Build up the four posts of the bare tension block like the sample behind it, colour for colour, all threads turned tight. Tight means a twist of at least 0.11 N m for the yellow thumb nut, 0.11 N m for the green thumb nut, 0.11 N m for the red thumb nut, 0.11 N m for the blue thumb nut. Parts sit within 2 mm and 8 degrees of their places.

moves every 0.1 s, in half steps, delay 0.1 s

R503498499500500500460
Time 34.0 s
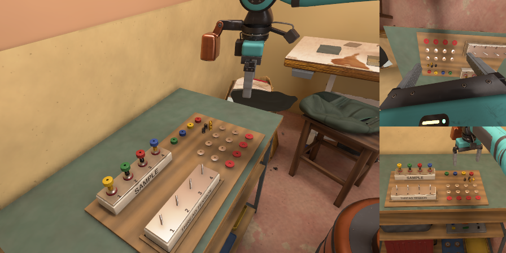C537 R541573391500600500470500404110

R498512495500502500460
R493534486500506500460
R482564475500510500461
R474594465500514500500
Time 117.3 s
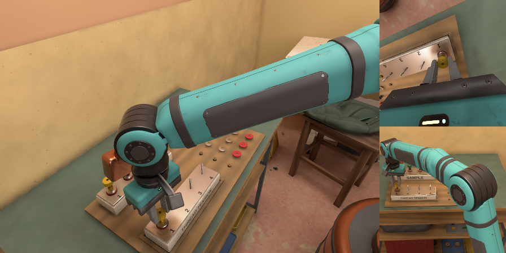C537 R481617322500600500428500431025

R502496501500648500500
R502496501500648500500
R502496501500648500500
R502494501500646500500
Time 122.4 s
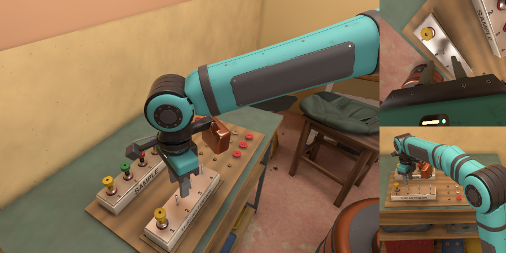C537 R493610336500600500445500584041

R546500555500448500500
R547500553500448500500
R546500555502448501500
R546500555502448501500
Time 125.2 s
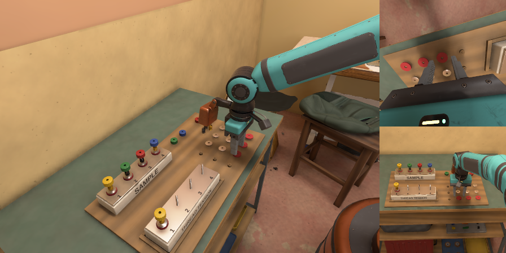C537 R537630389500600500443500418041

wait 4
R501498498
hold
hold
R501510498
R501520498
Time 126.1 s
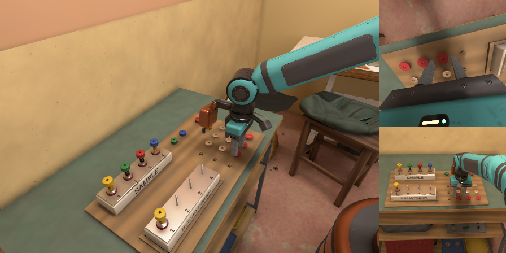C537 R537631389500600500445500417041

R501528498
R501526498
R501516498
R501508498
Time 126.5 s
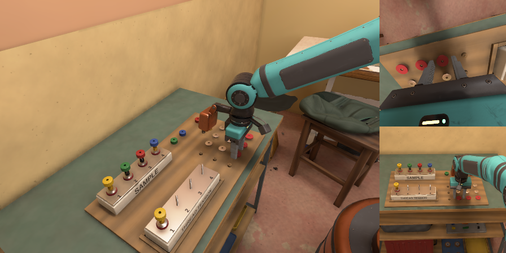C537 R537634389500600500445500417041

hold
R500498500502500501460
hold
hold
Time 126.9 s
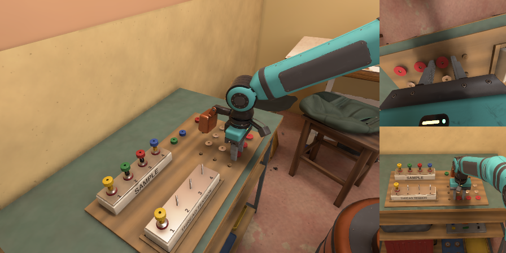C537 R537636389500600500445500417030

hold
R503498499
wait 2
R499474497
R493448491
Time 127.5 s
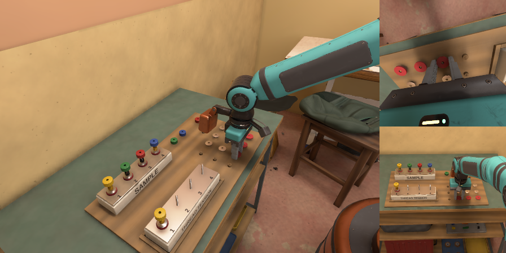C537 R537636389500600500445500417029

R476424470
R456414446
R435418424
R421426409
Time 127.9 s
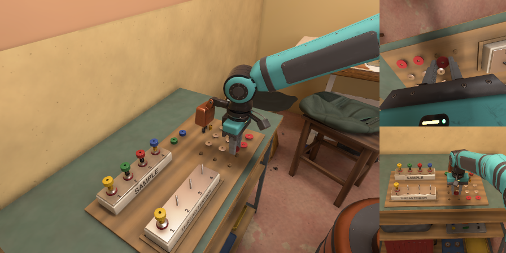C537 R533625384500600501445500417029

R416434403
R413442399
R410456396
R409468393
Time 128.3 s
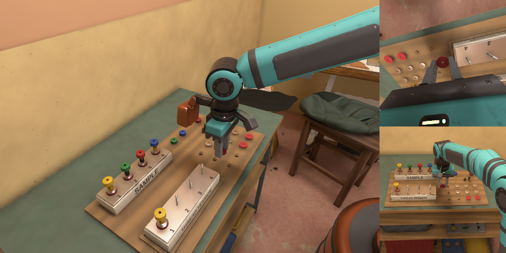C537 R520615369500600501445501417029

R408482390
R406492390
R407496392
R410500396
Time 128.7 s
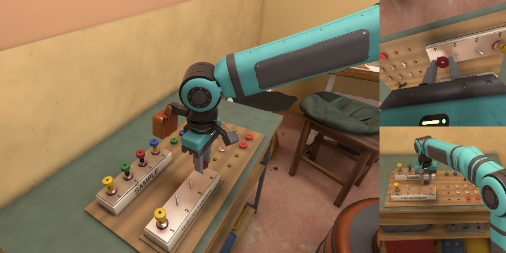C537 R505612352500600501445501417029

R420502407497500501500
R434508421
R454516445
R471522466
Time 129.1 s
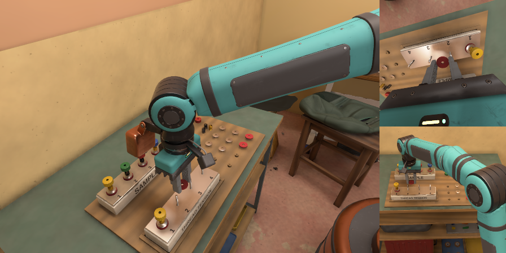C537 R492613338500600500445500417029

R487518486
hold
hold
hold
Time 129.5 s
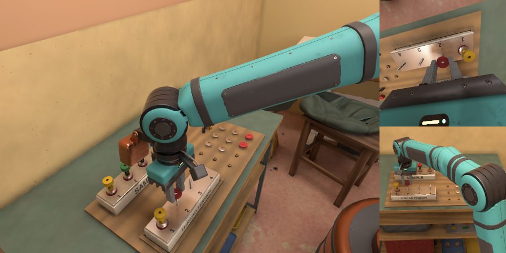C537 R489616335500600500445500417029

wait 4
R503498503
hold
hold
hold
R504498502
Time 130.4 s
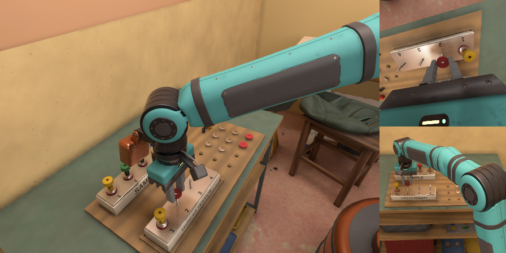C537 R489616335500600500445500417029

R504502502
R504506502
R502510501
R502512501
R502512501
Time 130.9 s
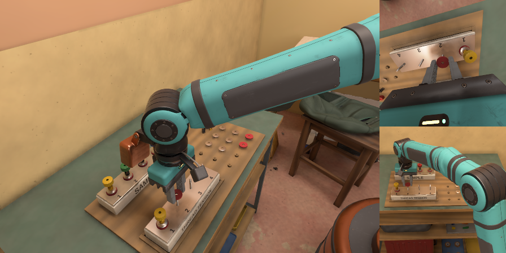C537 R490618335500600500445500417029

R502512501
R502512501
R502514501
R502514501
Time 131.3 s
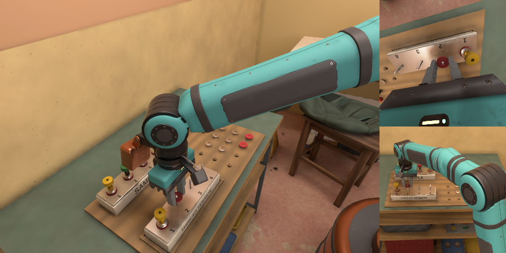C537 R490620335500600500445500417029

R502514501
R502512501
R502512501
R504512502
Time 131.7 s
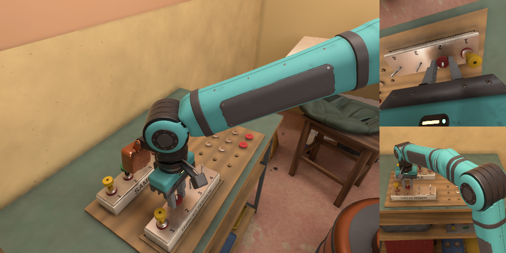C537 R489623335500600500445500417029

R504514502
R504514502
R502512501
R502510501
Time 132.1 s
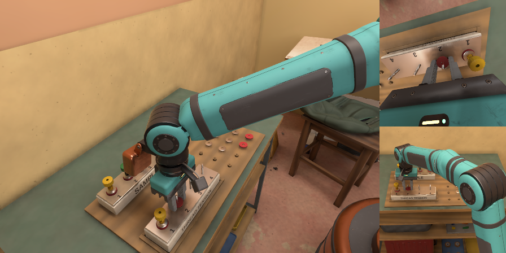C537 R490625335500600500445500417029

R502506501
hold
hold
hold
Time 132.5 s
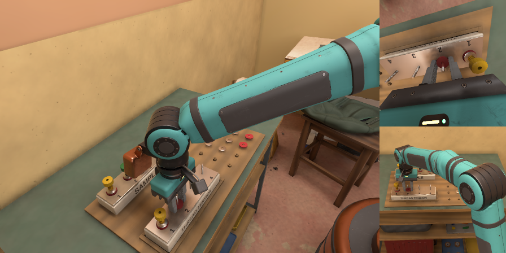C537 R490627335500600500445500417029

R502496501500500500512
hold
hold
hold
R502474501
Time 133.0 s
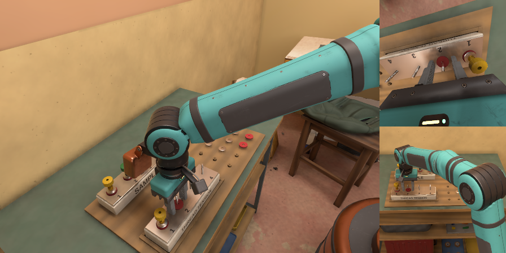C537 R490627335500600500445500417041

R502448501
R504420506
R511410516500500500496
R526428542
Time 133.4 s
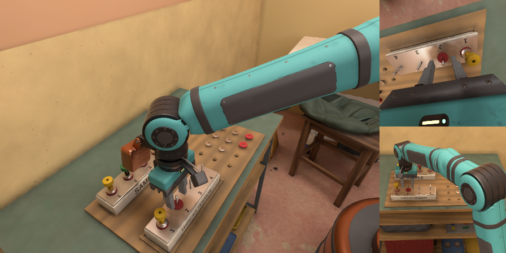C537 R490619335500600500445500417041

R543452571
R560476598
R570490615
R573496623
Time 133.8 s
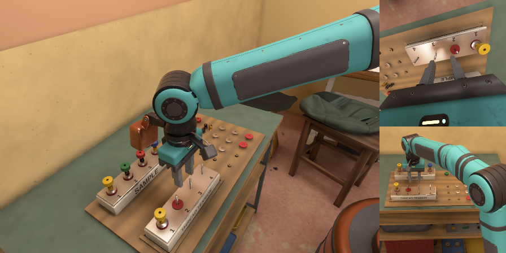C537 R496612346500600500445500417037

R576498627
R576504627
R576512627
R573530623
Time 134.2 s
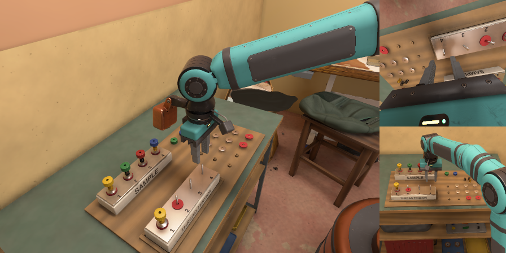C537 R506612363500600499445500417037

R570542620
R569552613
R565556607
R558558593
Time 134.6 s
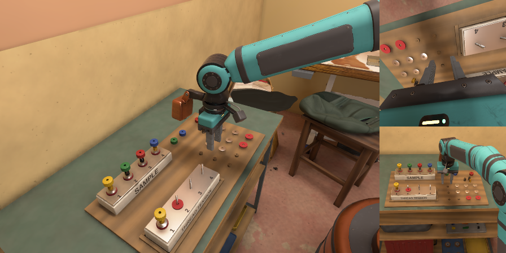C537 R518619384500600499445499417037

R547556577
R532550551
R519542528
R508526512
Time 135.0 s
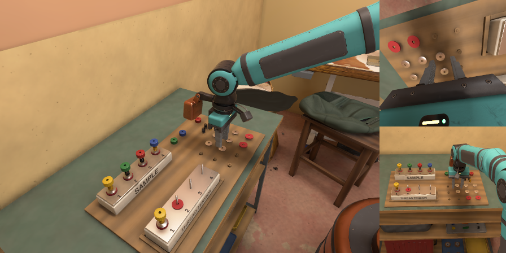C537 R525628396500600499445500417037

hold
R502502501
hold
hold
hold
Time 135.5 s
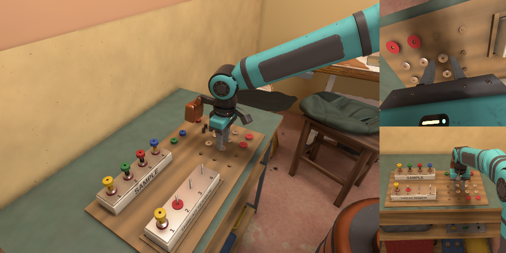C537 R526630397500600500445500417037

hold
R500496496
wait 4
R503510499
R503522499
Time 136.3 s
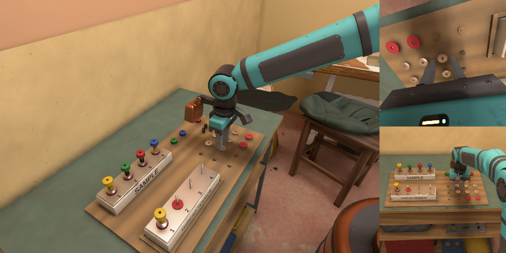C537 R525630397500600500445500417037

R503530499
R500528500
hold
hold
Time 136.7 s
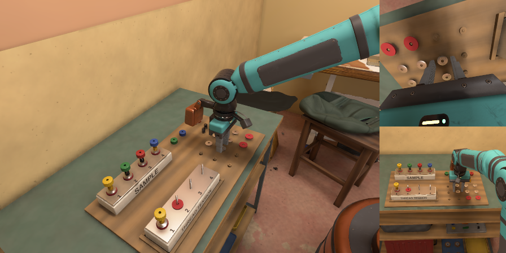C537 R525634397500600500445500417037

hold
R503498499500500500463
hold
hold
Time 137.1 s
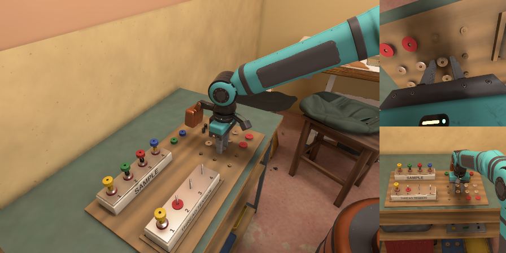C537 R525635397500600500445500417025

R501498498
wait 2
R499474497
R496450489
R482424466
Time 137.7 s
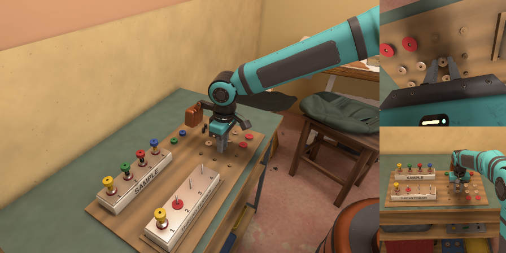C537 R525634396500600500445500417025

R467414440
R451416416
R443424399
R437434390
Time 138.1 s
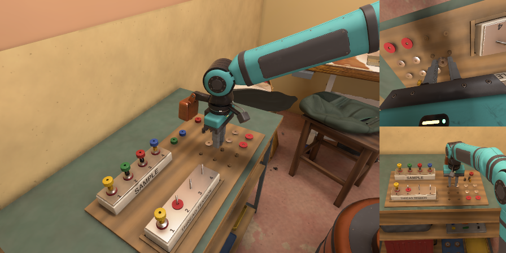C537 R520622388500600500445500417025

R434442385
R432456379
R431470377
R429482376499500502500
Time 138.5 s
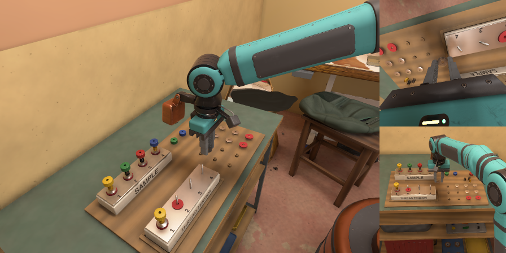C537 R510613370501600500445501417025

R428492375
R429496378
R432498381
R441502394
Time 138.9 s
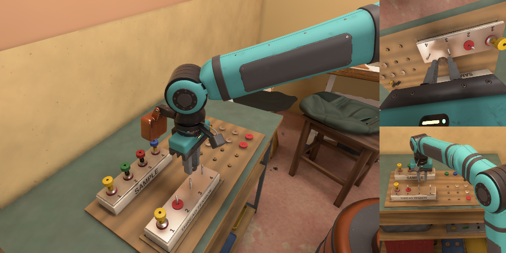C537 R498612350500600501445501417025

R449508411
R466516437
R480520461
R493516482
